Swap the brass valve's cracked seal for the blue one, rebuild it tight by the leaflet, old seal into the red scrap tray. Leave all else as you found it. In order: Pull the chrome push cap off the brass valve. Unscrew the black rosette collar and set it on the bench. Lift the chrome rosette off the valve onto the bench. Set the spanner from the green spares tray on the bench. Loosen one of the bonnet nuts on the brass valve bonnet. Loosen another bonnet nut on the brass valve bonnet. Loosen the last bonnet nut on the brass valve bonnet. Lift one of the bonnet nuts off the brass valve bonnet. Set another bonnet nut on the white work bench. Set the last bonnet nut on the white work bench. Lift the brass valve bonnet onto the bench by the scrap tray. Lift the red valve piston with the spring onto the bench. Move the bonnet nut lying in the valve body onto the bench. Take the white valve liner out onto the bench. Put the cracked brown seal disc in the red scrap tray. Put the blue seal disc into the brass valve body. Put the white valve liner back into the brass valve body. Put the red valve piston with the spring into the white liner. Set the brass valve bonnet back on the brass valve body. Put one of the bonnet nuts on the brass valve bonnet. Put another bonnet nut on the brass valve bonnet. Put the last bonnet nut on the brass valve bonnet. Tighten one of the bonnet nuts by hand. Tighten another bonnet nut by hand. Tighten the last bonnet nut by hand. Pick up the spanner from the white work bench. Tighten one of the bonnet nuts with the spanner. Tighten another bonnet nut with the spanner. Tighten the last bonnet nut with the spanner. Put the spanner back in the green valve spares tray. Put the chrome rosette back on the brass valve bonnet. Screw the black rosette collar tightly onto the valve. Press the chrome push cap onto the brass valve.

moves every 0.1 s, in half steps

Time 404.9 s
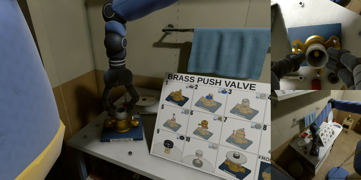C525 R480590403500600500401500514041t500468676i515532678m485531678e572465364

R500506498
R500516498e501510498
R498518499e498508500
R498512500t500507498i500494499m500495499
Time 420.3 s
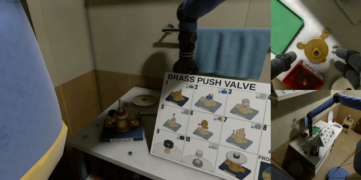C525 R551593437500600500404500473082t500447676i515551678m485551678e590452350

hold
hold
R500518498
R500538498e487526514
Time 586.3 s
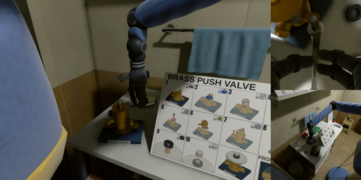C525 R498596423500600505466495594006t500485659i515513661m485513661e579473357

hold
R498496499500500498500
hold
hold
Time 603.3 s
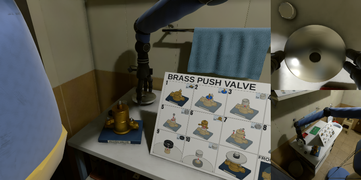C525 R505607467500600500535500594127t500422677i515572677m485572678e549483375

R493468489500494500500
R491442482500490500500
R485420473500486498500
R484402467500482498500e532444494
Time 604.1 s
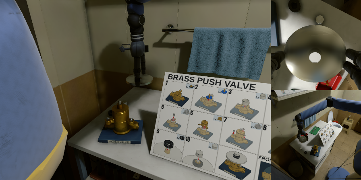C525 R499573453502600502510498599127t500422677i515572677m485572678e562457372

R463468408496480499500e518432491
R460490405496482499500
R462492413498482500500
R471498431498486500500e516498490
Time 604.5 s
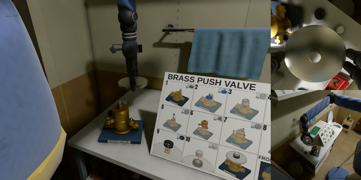C525 R491571434503600502496498600127t500422677i515572677m485572678e568448369

R481498457496492501500
R487498479496496501500
hold
R495498497
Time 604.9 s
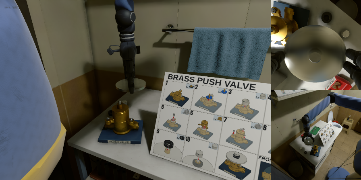C525 R490571430502600501494500600127t500422677i515572677m485572678e568447368

hold
hold
hold
R489496472
R478496446
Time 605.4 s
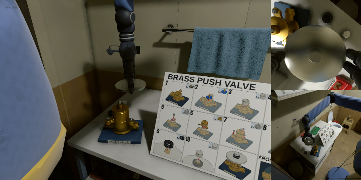C525 R489571428502600500494500600127t500422677i515572677m485572678e569447368

R473498431
R472498427
R470498427
R471498431
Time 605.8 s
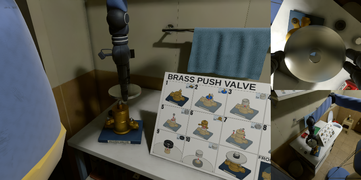C525 R483571412502600501494499600127t500422677i515572677m485572678e572450366

R475498438
R479500448
R486510466
R492520483498500499500
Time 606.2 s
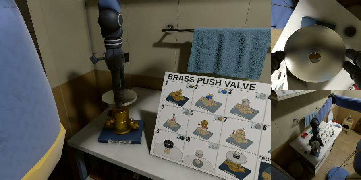C525 R479573401502600501494499600127t500422677i515572677m485572678e572452365

R497522495
R498518499t500520502i500482502
R498514499
R498512499e483444514
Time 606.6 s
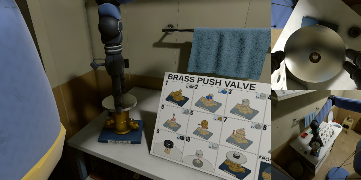C525 R479577401503600500494500600127t500422677i515571678m485571678e571455366

R498506499
R496496501
hold
hold
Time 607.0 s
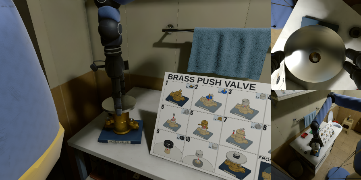C525 R479579401503600500494500600127t500422677i515571678m485571678e569448368

hold
hold
R496500499
R498504500502500501500
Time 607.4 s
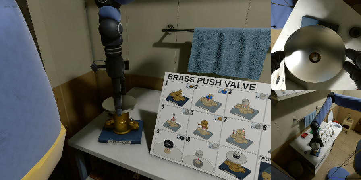C525 R479579401503600500494500600127t500422677i515571678m485571678e569448368

R500506500
R500504498
R498502499
R496502499
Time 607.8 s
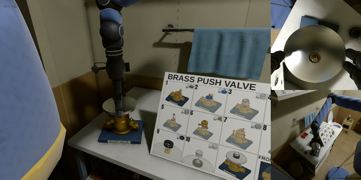C525 R479581401502600501494499600127t500422677i515571678m485571678e570449367

hold
R498498499
hold
hold
R498506500
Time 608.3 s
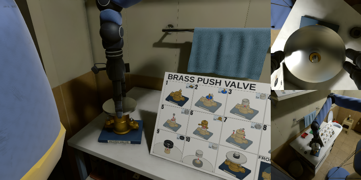C525 R479581401502600501494499600127t500422677i515571678m485571678e570450367

R498514500
R498516499
R498512499t500515502i500487502m500489501
Rt500505501i500496501m500496501
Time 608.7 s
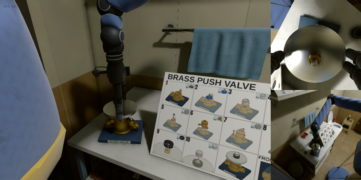C525 R479585401502600501494499600127t500422677i515571678m485571678e569452368

Rt500499500i500501500m500501500
Rt500498500i500502500m500502500
Rt500497500i500503500m500503500
R498498499t500496500i500504500m500504500
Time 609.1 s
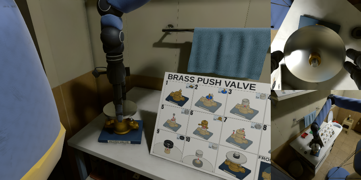C525 R479585401502600501494499600134t500418676i515574678m485574678e569453367

Rt500493500i500510500m500510500
Rt500497500
hold
Rt500502500
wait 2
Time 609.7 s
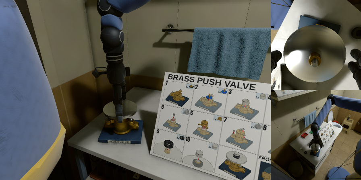C525 R479585401502600501494499600146t500415676i515584678m485584678e569453367

hold
hold
R498484499
R496468499
R496448499
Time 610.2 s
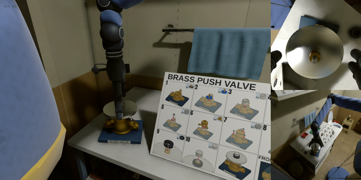C525 R479580401502600501494499600146t500415676i515584678m485584678e570451367

R496436499500496500500t500505500i500495500m500496500e503452495
R496446507500472498500t500513500i500487500m500488500
R493468512498446499500i500487500m500488500
R492484518498428500500t500508500i500488500m500489500
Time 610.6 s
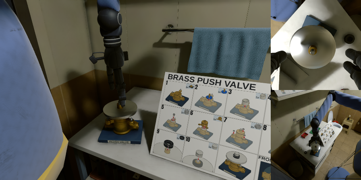C525 R478571403502600502466499594122t500427676i515571678m485572678e569441367

R492496518498418500500t500504500i500487500m500489500e491480506
R491498521500416500500t500504500i500487500m500488500e484476510
R489498521500414500500t500506500i500488500m500489500e482476511
R488500519500414500500t500508500i500487500m500488500e485480508
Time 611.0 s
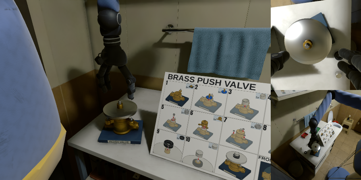C525 R477571408501600502416500554102t500433677i515556678m485559678e565436370

R491494521500414502500t500509500i500488499m500488500e485478506
R491496521500414502500t500509500i500488493m500488498e485478506
R489498521500414500500t500509500i500488487m500488491e482476509
R489498521500414500500t500509500i500494492m500488486e474480513
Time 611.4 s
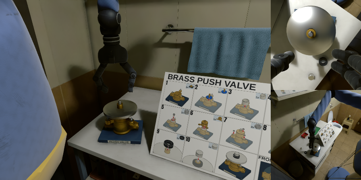C525 R475571412500600502400500491074t500444677i515539668m485542673e561430372

R487496522500414500500t500510500i500496493m500495493e476474510
R489496523500414500500t500512492i500497494m500496492e472474511
R489498521500414500500t500512487i500497495e472476511
R487496522500414500500t500510487i500501500m500501500e470474512
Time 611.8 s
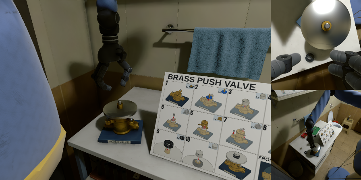C525 R473571418499600501427500432054t500459667i515536662m485536663e554424374

R488498519500414500500t500506498i500497498m500497498e464476513
R486498520500414500500t500497503i500500499m500499498e464476513
R487496522500414500500t500500499e464472511
R488496519502414500500t500502496i500499500m500499500e461470510
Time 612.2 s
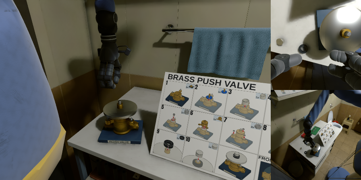C525 R470571422499600500484499401051t500461665i515535661m485535661e545418377

R488496519502414500500t500507496i500495499m500496499e459472510
R486496520500414500500t500501496i500501500m500501500e457474510
R486498520500414500500i500502500e453476511
R488496519500414500500e453474510
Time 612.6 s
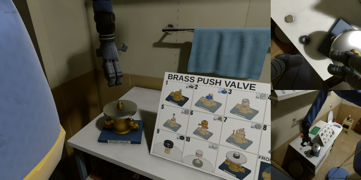C525 R468571427500600499548499412048t500464660i515535661m485535661e535411379

R488496517500414500500e452474508
R488498517500414502500e452476508
R488498519502414501500e450476506
R488496519502414501500
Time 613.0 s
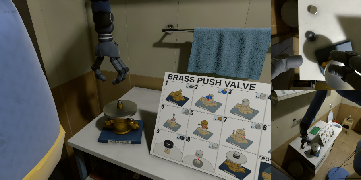C525 R466571431500600500592500460049t500464660i515535661m485536661e524404381

R488496517500414500500
R490496517500416500500
R490500517502418500500e477504508
R489512515502426500500e515538511
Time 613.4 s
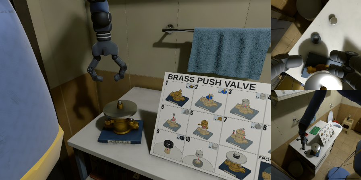C525 R464571435501600500597499522049t500464660i515535661m485536661e515400382

R493526512500436500500e534564514
R494550510500452500500e537586518
R495572505500468500500e536604520
R496590501500484500500e528614520
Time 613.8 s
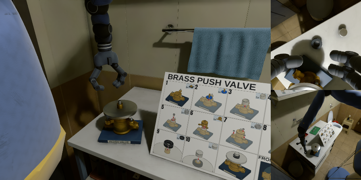C525 R463584437500600499585500552049t500464660i515535661m485536661e522417385

R498596499e507604519
R497596497502500500500e511604512
R495592497e526626504
R499574496e529608499
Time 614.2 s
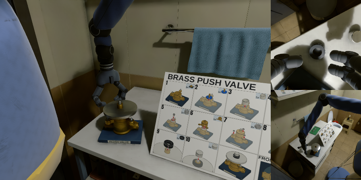C525 R463605437500600499585501553049t500464660i515535661m485536661e526441388

R500546498
R498520500
R495510497
hold
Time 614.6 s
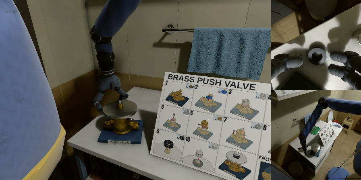C525 R463610437500600500585500553049t500464660i515535661m485536661e527449388

hold
hold
hold
R498498499
R498508499
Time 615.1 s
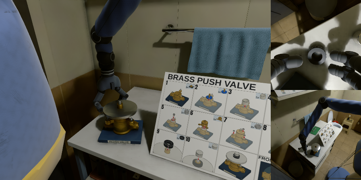C525 R463610437500600500585500553049t500464660i515535661m485536661e527449388

R499518496
R499520496
R498518499
R498514500
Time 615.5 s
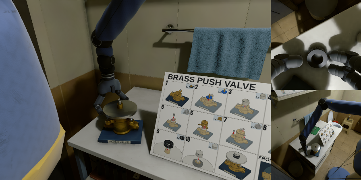C525 R463615437500600500585500553049t500464660i515535661m485536661e526453388

R498510500
R498506499
hold
hold
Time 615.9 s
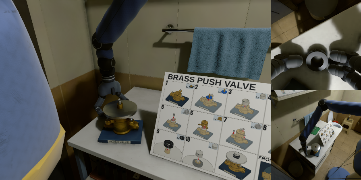C525 R463616437500600500585500553049t500464660i515535661m485536661e526454388

Rt500504499i500495499m500496499
Rt500512499i500488499m500488499
hold
Rt500506499i500494499m500494499
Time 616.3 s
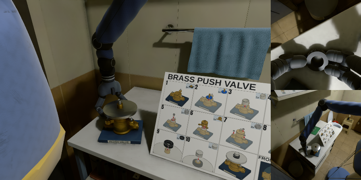C525 R463616437500600500585500553034t500471660i515528661m485528661e526454388

Rt500501499i500498499m500498499
Rt500507496i500494497m500494497
Rt500512494i500490496m500490496
Rt500513493i500489495m500489495
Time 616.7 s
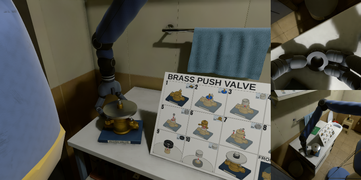C525 R463616437500600500585500553033t500472658i515527660m485527660e526454388

Rt500512495i500489496m500490496
Rt500509497i500491497m500492497
R498496499
R498490499
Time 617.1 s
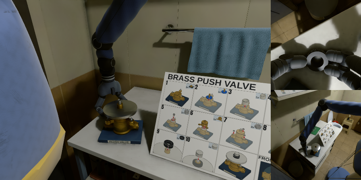C525 R463616437500600500585500553033t500472658i515527660m485527660e526454388

R498482499
R498470499
R498464500
R498474500
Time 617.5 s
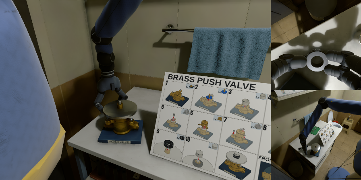C525 R463610437500600500585500553033t500472658i515527660m485527660e527450388

hold
hold
hold
hold
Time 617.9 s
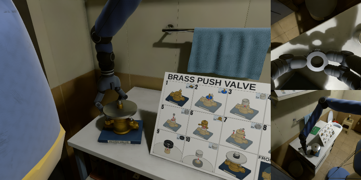C525 R463610437500600500585500553033t500472658i515527660m485527660e527449388

R499486496500498500500
R500472492500496500500
R504450484500494500500
R507430478500490498500
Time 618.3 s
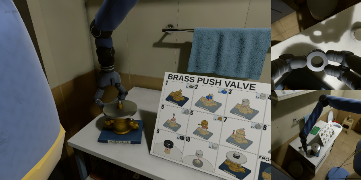C525 R465603435500600500583500556033t500472658i515527660m485527660e530444387

R508410473500488498500
R507400471498486500500t500511495i500490496m500490496
R509396469498486500500t500512494i500489495m500489495
R512400464498486499500t500513494i500488495
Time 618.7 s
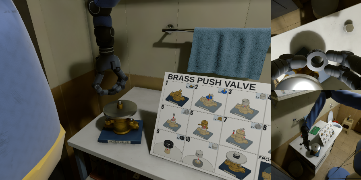C525 R467581428500600501577499564033t500472658i515527660m485527660e536426383

R517420451498484499500
R523446435496484499500
R531476418496486499500
R534498411498486499500
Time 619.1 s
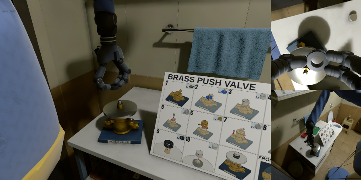C525 R473572413501600500569499573033t500472658i515527660m485527660e544414377

R530510421498488500500
R522514437498492500500t500511496i500489496m500490496
R514512455498494499500t500510496i500490496m500491496
R507508471498496499500t500508497i500491497m500492497
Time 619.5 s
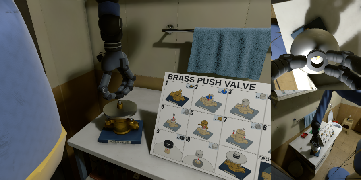C525 R478575401501600500564499577033t500472658i515527660m485527660e551414374

R502502485
R501500494
hold
hold
hold
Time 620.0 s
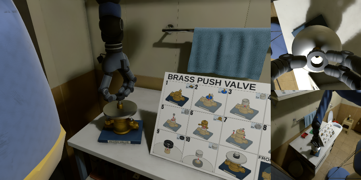C525 R479576400501600499564500577033t500472658i515527660m485527660e552414373

R496506501
R496516501502500500500
R498522500
R498524499
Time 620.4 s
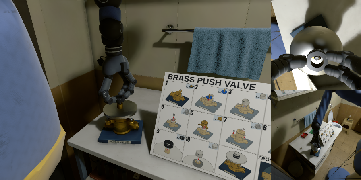C525 R479579400501600500564499577033t500472658i515527660m485527660e551417374

R498518499
R498510499
R498506499
R498504499
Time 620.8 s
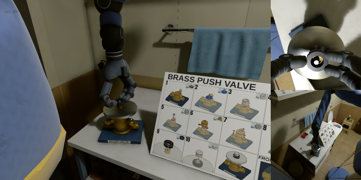C525 R479582400501600500564499577033t500472658i515527660m485527660e551419375

Rt500509496i500491496
Rt500510496i500489496m500490496
Rt500512496i500488495m500489496
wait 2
Rm500489495
R500500500
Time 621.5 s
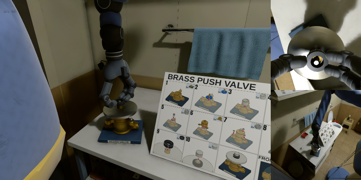C525 R479582400501600500564499577033t500472658i515527660m485527660e551420375

R498500500
hold
R496500499
R495500497
hold
R495500495
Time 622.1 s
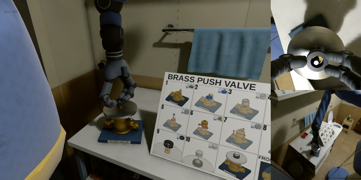C525 R479582401501600500564499577033t500472658i515527660m485527660e551420375

hold
R497500495
R499500496
Rt500511496i500489495m500490496e521518493
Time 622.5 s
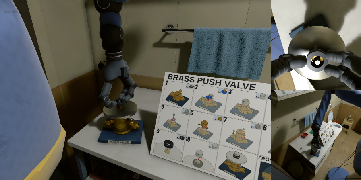C525 R479582400501600500564499577033t500472658i515527660m485527660e551420375

R500498498t500508497i500491496m500492497e531524490
R500498500e533528490
hold
R499498502500500500500
